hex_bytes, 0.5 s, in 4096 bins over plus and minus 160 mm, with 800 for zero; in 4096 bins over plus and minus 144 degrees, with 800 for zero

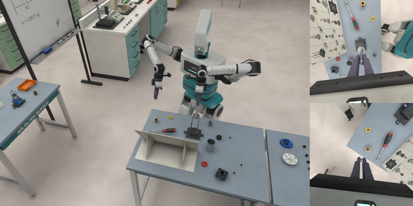R -25 1120 1364, -14 99 -2, 18 0 -98, 9. L 269 1028 1180, 1 100 0, 25 0 97, 15. Base. Camera 1348, -2 65 76, 100 3 0

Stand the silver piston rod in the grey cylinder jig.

800800800800800800FF383B80B88A8017FD814FF0800800800
